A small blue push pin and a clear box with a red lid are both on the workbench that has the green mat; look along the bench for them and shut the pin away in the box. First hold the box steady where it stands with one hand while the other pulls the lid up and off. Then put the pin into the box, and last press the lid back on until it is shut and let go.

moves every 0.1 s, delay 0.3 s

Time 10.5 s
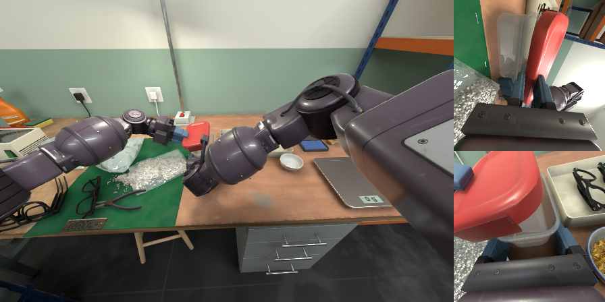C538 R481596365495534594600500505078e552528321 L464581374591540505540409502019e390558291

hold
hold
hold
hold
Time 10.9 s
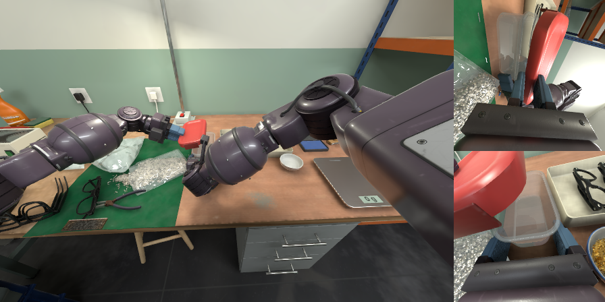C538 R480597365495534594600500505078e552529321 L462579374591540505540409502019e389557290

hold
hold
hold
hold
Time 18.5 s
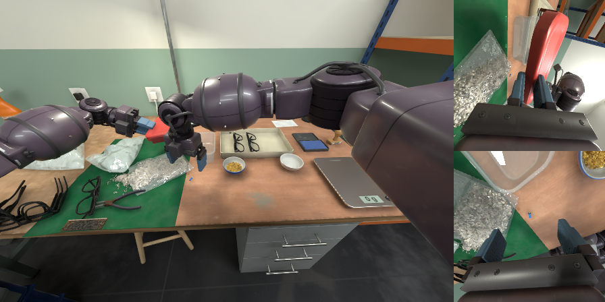C538 R471584342500600500594500467094e555523322 L436571372591540505540409502019e380552284

hold
hold
hold
hold
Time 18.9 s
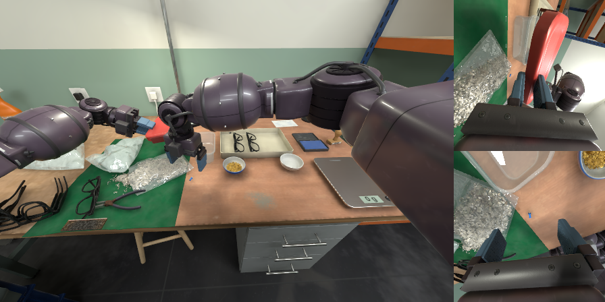C538 R471584342500600500594500467094e555523322 L436571372591540505540409502019e380552284

hold
hold
hold
hold
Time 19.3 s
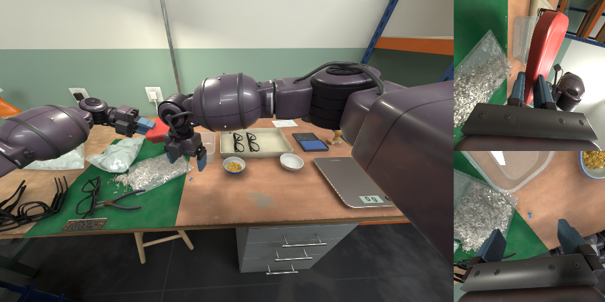C538 R471584342500600500594500467094e555523322 L436571372591540505540409502019e380552284

hold
hold
hold
hold
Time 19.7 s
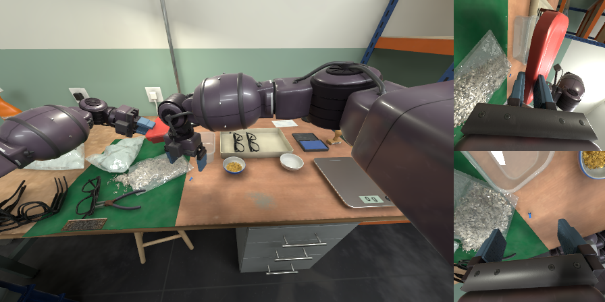C538 R471584342500600500594500467094e555523322 L436571372591540505540409502019e380552284

hold
hold
hold
hold
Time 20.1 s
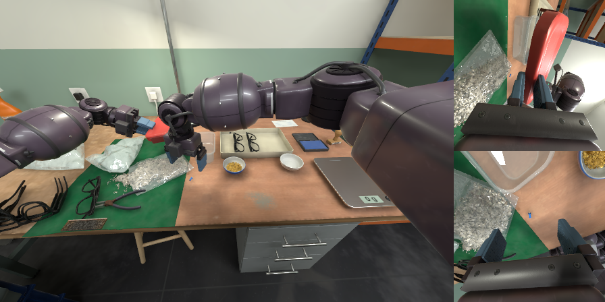C538 R471584342500600500594500467094e555523322 L436571372591540505540409502019e380552284

hold
hold
hold
hold
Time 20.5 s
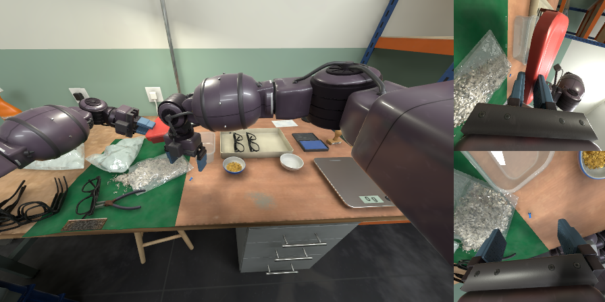C538 R471584342500600500594500467094e555523322 L436571372591540505540409502019e380552284

R500500500500500500460
R500501500500500500460
R500503500500498500460
R500506500500496500500
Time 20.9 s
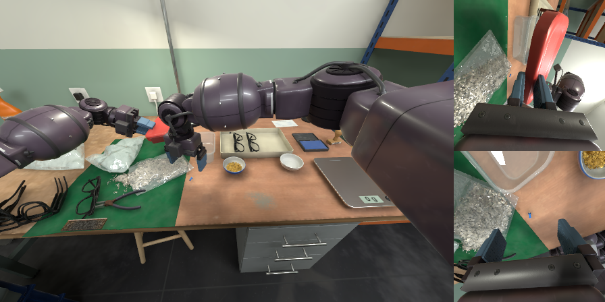C538 R471584342500600500594500467094e555523322 L436571372591540505540409502019e380552284

R500510501500494500460
R500515501500493500460
R500520500499494500465
R500522500500496500500
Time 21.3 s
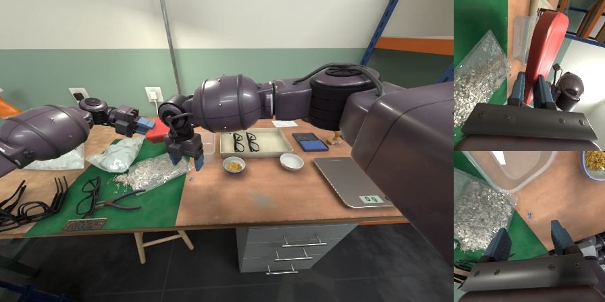C538 R471585342500600500595500469066e555524322 L436571372591540505540409502019e380552284

R500520500500498500500
R501517500
R501513500
R500508500
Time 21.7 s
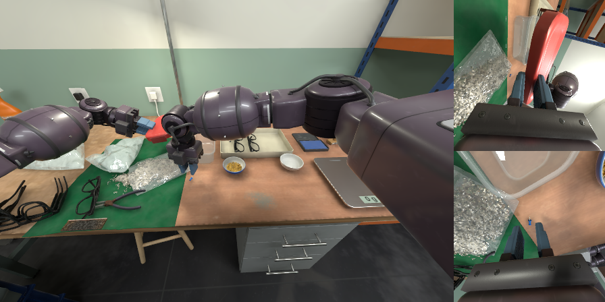C538 R471592342500600500597500477019e554529322 L436571372591540505540409503019e380552284

hold
hold
hold
R500501500
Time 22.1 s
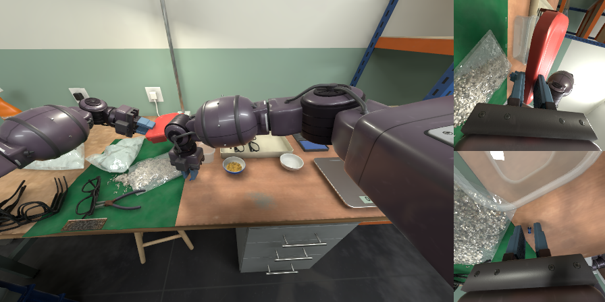C538 R472598342500600500597500478019e554532321 L436571372591540505540409502019e380551284

hold
hold
hold
R500501499
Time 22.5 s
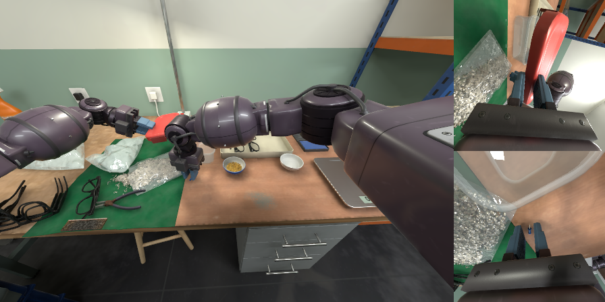C538 R471598342500600500597500478019e553532321 L436571372591540505540409502019e380552284

R500503499
R500505500
R500505500
R500505500
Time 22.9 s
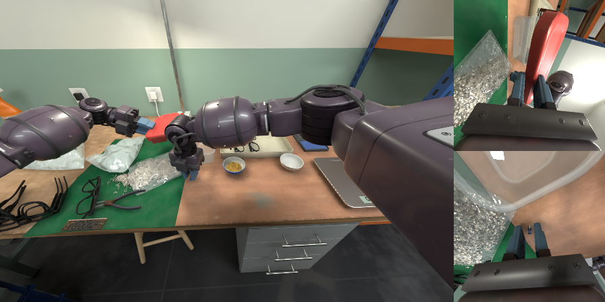C538 R471599342500600500597500478019e553532321 L436571372591540505540409502019e380552284

R500505500
R500505500
R500505500
R500500500
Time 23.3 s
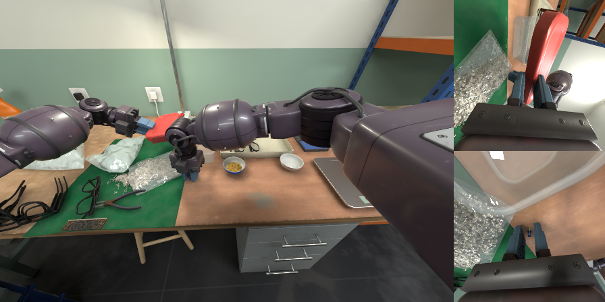C538 R471601342500600499597500478019e553534321 L436571372591540505540409502019e380552284

hold
hold
hold
hold
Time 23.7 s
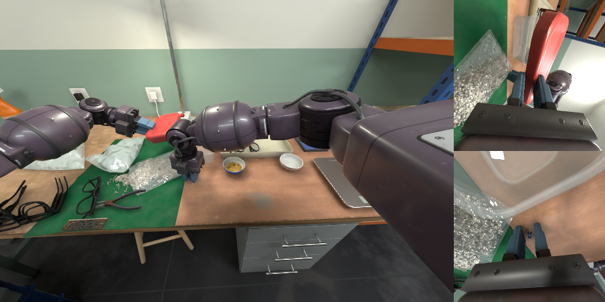C538 R471601342500600499597500478019e553534321 L436571372591540505540409502019e380552284

hold
R500500500500500500481
hold
hold
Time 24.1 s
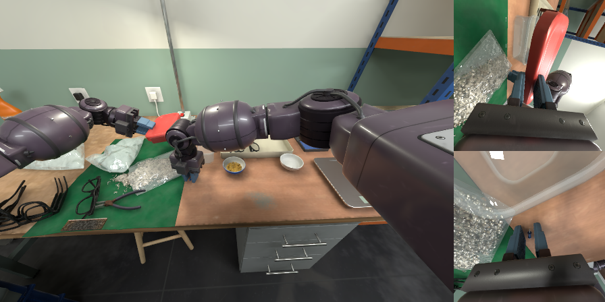C538 R471601342500600500597500478019e553534321 L436571372591540505540409502019e380552284

hold
hold
hold
R500499501
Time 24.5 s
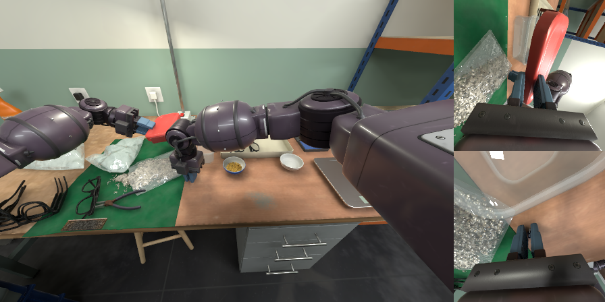C538 R471601342500600499597500478007e553534321 L436571372591540505540409502019e380552284

R500496501
R500492500
R500484499
R500477500
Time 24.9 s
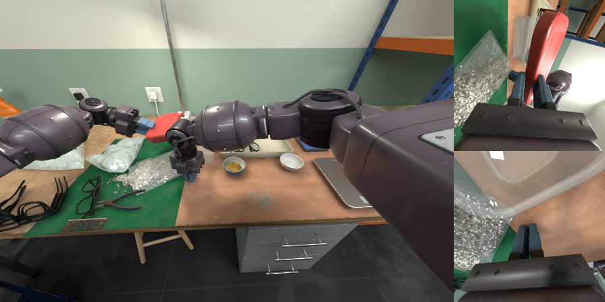C538 R471601342500600499597500478006e553534321 L436571372591540505540409502019e380551284

R500470501
R501468503
R502470510
R504476518
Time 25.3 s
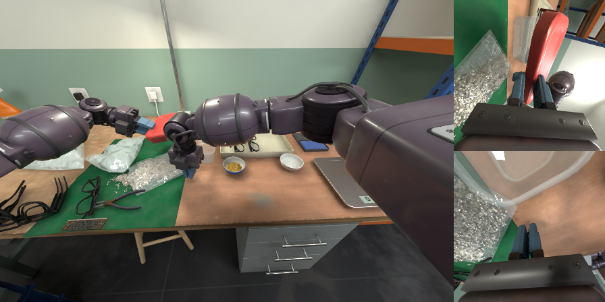C538 R471595342500600500597500478006e554530321 L436571372591540505540409502019e380551284

R508485530
R511493538501500499500
R512497542
R511498542
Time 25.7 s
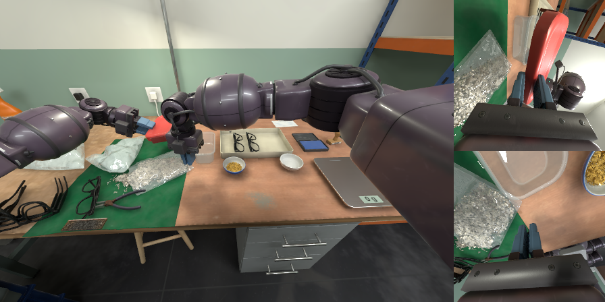C538 R472583346500600500598500478006e555524322 L436571372591540505540409502019e380552284

R511499540
R510499535
R507500525
R504500515
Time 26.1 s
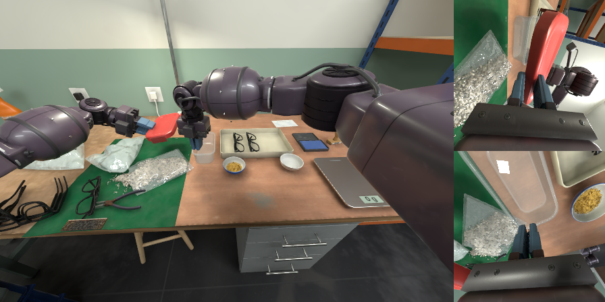C538 R477580363500600500598500478006e553525321 L436571372591540505540409502019e380552284

R502500507
hold
hold
hold
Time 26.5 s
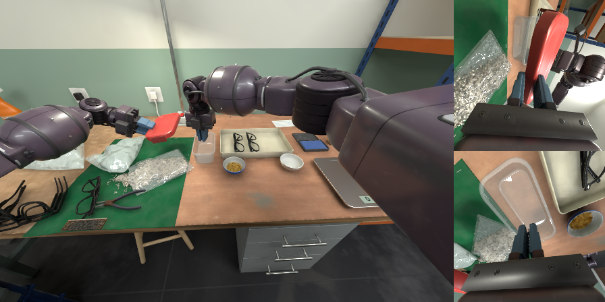C538 R480580374500600500597500478006e548526321 L436571372591540505540409502019e380552284

hold
hold
hold
hold
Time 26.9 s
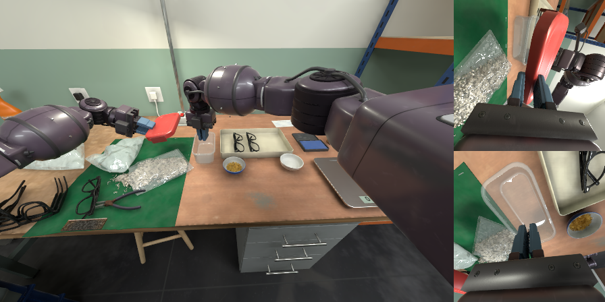C538 R480580375500600500598500478006e548526321 L436571372591540505540409502019e380552284

hold
hold
hold
hold
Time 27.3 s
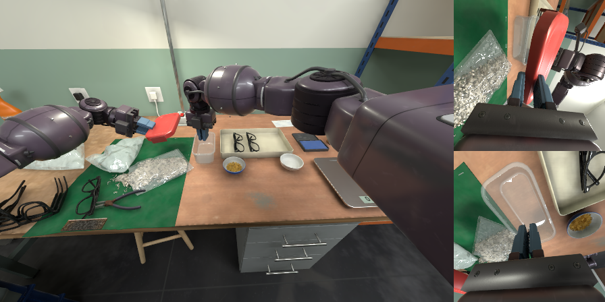C538 R480580375500600500598500478006e548526321 L436571372591540505540409502019e380552284

hold
hold
hold
hold
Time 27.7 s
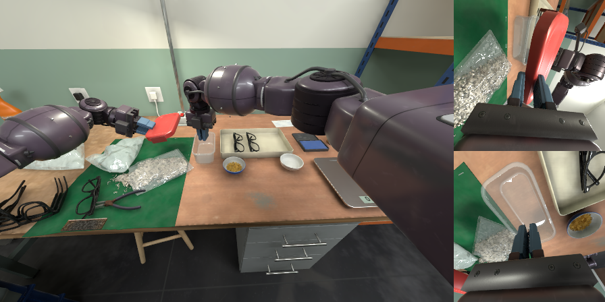C538 R480580375500600500598500478006e548526321 L436571372591540505540409502019e380552284

hold
hold
hold
hold
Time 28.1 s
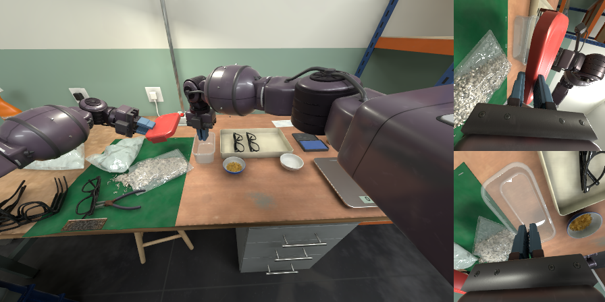C538 R480580375500600500598500478006e548526321 L436571372591540505540409502019e380552284

hold
hold
hold
hold
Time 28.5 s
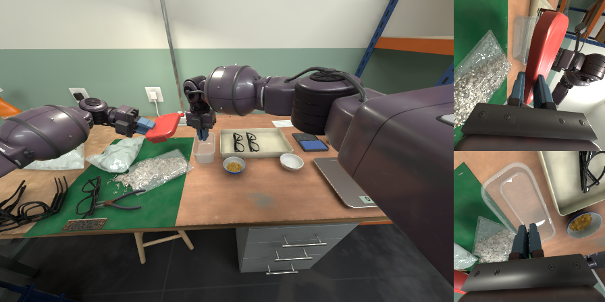C538 R480580375500600500598500478006e548526321 L436571372591540505540409502019e380552284

hold
hold
hold
hold
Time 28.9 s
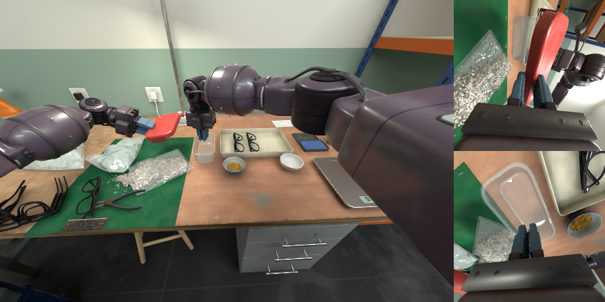C538 R480580375500600500598500478006e548526321 L436571372591540505540409502019e380552284

hold
hold
hold
hold
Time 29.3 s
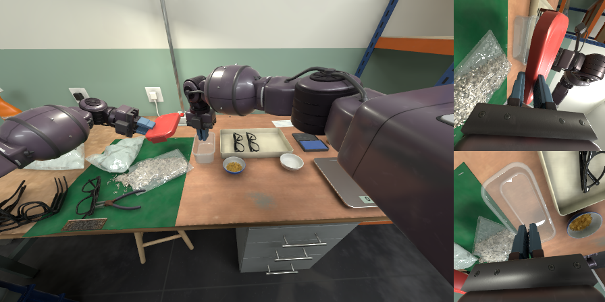C538 R480580375500600500598500478006e548526321 L436571372591540505540409502019e380552284

hold
hold
hold
hold
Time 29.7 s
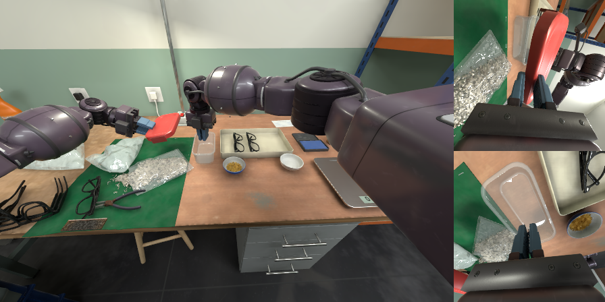C538 R480580375500600500598500478006e548526321 L436571372591540505540409502019e380552284

hold
hold
R500505500
R499511500
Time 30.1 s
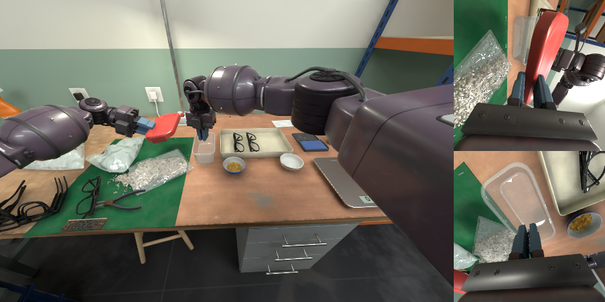C538 R480580375500600500598500478006e548526321 L436571372591540505540409502019e380552284

R499521500
R500527501
R501529500
R500528500
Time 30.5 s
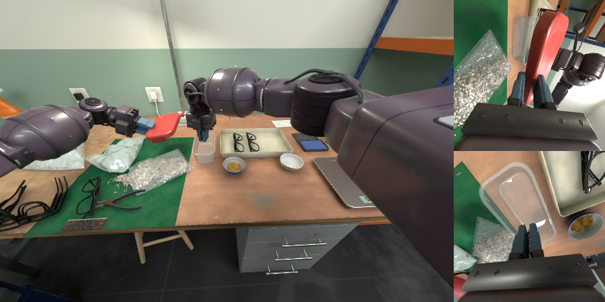C538 R480582375500600500598500478006e548527321 L436571372591540505540409502019e380552284

R499523499
R500517500
R501510501
R500506500
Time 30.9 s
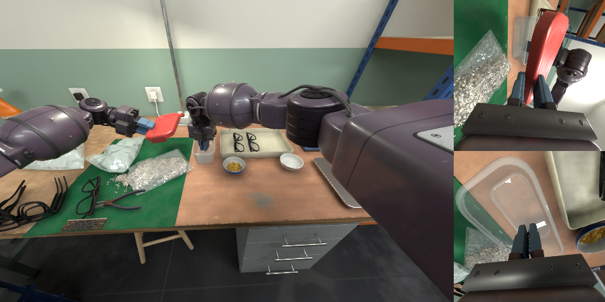C538 R480594375500600500597500478006e546534320 L436571372591540505540409502019e380552284

hold
hold
hold
R500500500500500500514
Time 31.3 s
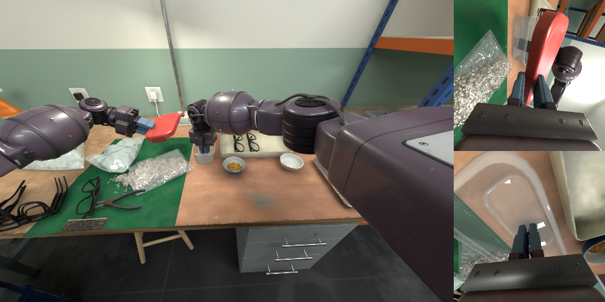C538 R480599375500600500597500478006e545537320 L436571372591540505540409502019e380551284

hold
hold
hold
hold
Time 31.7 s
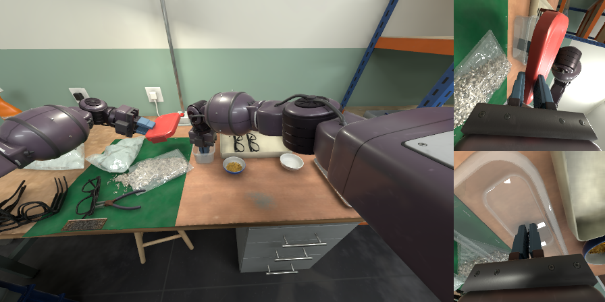C538 R480600375500600500597500478006e545537320 L436571372591540505540409502019e380552284

hold
hold
hold
hold
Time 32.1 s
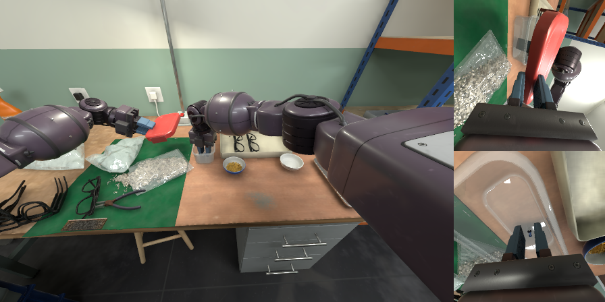C538 R480600375500600500597500478020e545537320 L436571372591540505540409502019e380552284

R500499500
R500497500
R500489500
R500481500
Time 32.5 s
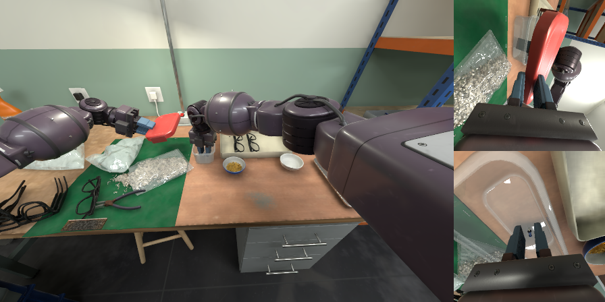C538 R480600375500600500597500478020e545537320 L436571372591540505540409502019e380552284

R501471500
R502464499
R507463496
R513467492 L501500500
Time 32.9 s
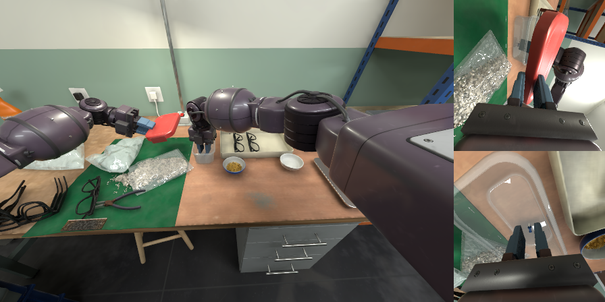C538 R480595375500600500597500478020e546534320 L436571372591540505540409502019e380551284

R524473487 L506502500
R533477481e547480502 L513504501
R539481478e552481499 L522507501
R540482477 L531509502
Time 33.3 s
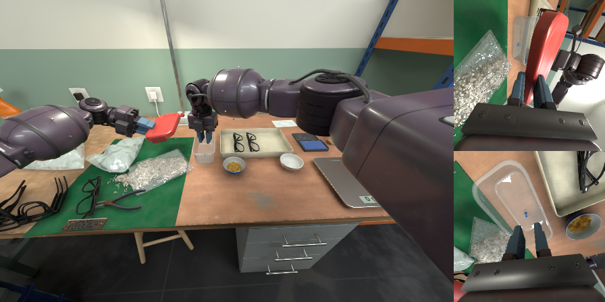C538 R483581373500600501598500478020e553526321 L436571372591540505540409502019e380552284

R540482476 L535510502
R541482476499500501500 L537510502
R539483478 L536511502
R535485480 L535513502e514507509
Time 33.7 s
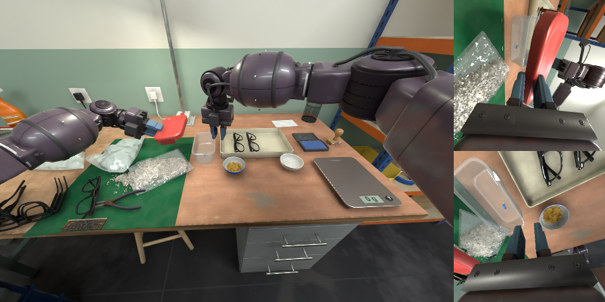C538 R498571364500600501598500478020e573518321 L445574373591541505540409502019e382554286

R525489485 L530515502e513506508
R517493490 L525515501
R508496495 L518513500
R503499498 L510509501
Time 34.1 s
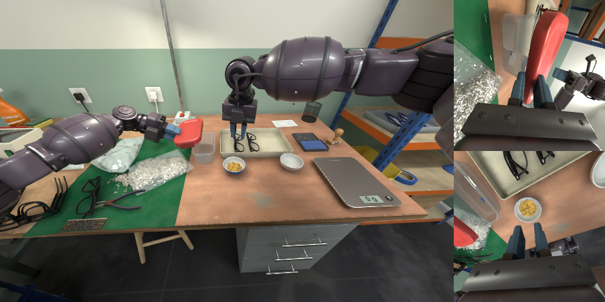C538 R514564355499600501598501478020e592513317 L460579374591541505540409502019e388558290

L504505501
hold
L500500500
hold
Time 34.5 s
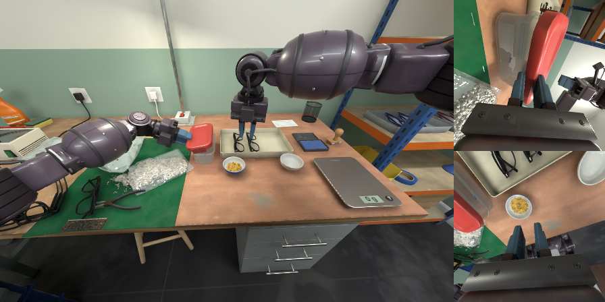C538 R519562352500600501598501478020e597512314 L468584374591540505540409502019e393561292

hold
hold
hold
hold
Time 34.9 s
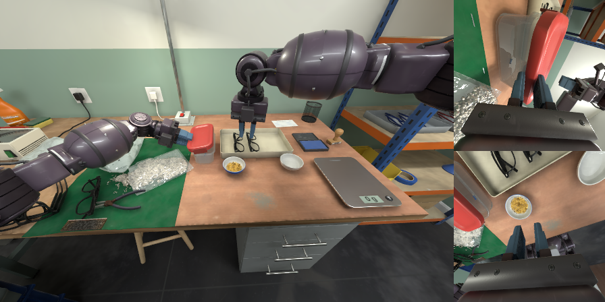C538 R519562352500600501598501478020e597512315 L469585374591540505540409502019e393561292

hold
hold
hold
hold
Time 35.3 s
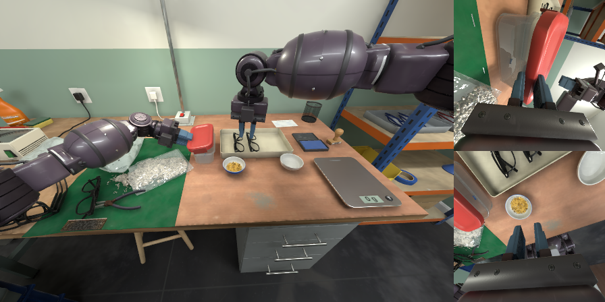C538 R519562352500600501598500478020e597512315 L469585374591540505540409502019e393561292

hold
hold
hold
hold
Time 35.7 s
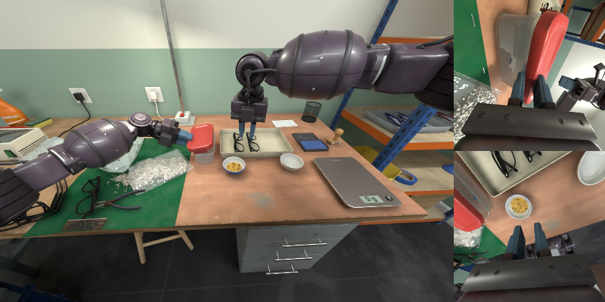C538 R519562352500600501598500478020e597512315 L468585374591540505540409502019e393561292

hold
hold
hold
hold
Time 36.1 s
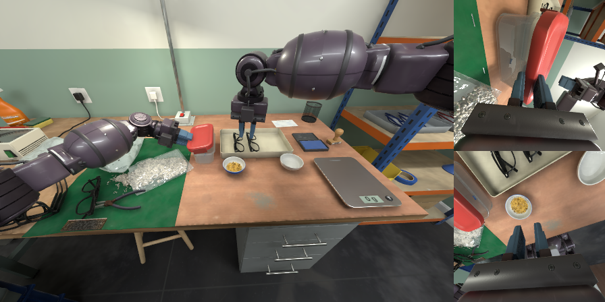C538 R519562352500600501598500478020e597512315 L468585374591540505540409502019e393561292

hold
hold
hold
hold
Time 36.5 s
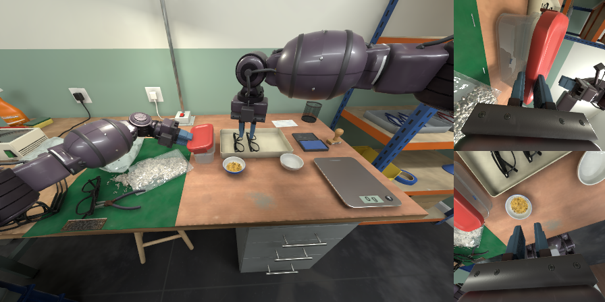C538 R519562352500600501598500478020e597512315 L468585374591540505540409502019e393561292

hold
hold
hold
hold
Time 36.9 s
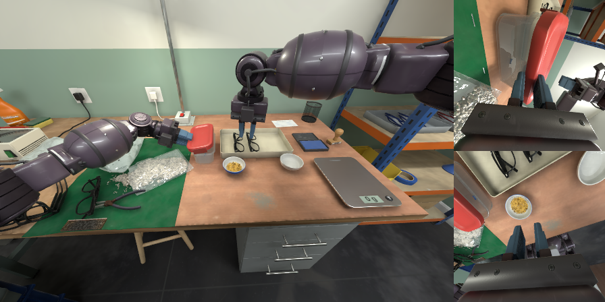C538 R519562352500600501598500478020e597512315 L468585374591540505540409502019e393561292

hold
hold
hold
hold
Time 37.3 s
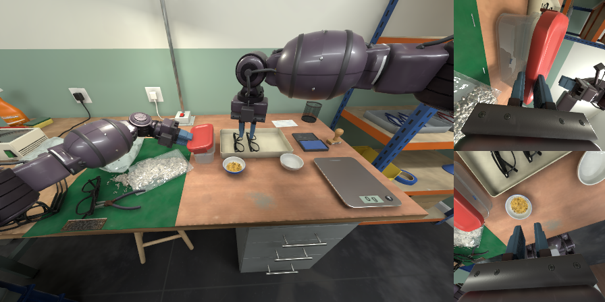C538 R519562352500600501598500478020e597512315 L468585374591540505540409502019e393561292

hold
hold
hold
hold
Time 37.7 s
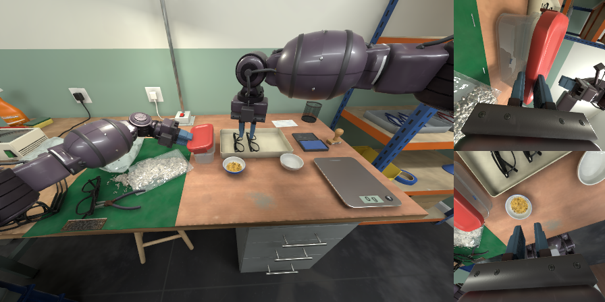C538 R519562352500600501598500478020e597512315 L468585374591540505540409502019e393561292

hold
hold
hold
hold
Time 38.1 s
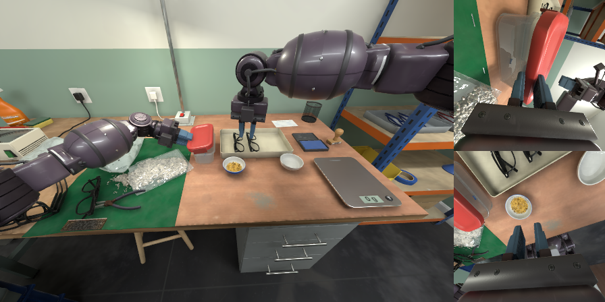C538 R519562352500600501598500478020e597512315 L468585374591540505540409502019e393561292

hold
L500503500
L501507500
L502510500
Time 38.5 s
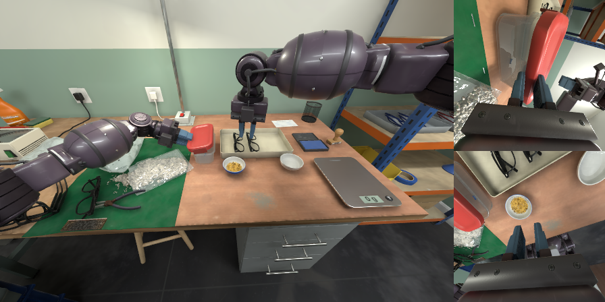C538 R519562352500600501598500478020e597512315 L468585374591540505540409502019e393561292

L502510500
L504507500
L505503500
L505501500
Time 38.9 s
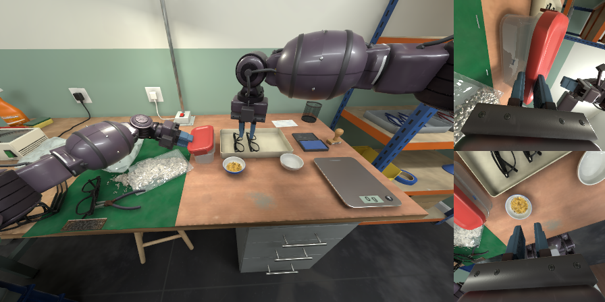C538 R519562352500600501598500478020e597512315 L469587374591540505540409502019e394562292

L503500500500500501500
L502500500500500504500
L501500500500500507500
L500501500499500509500
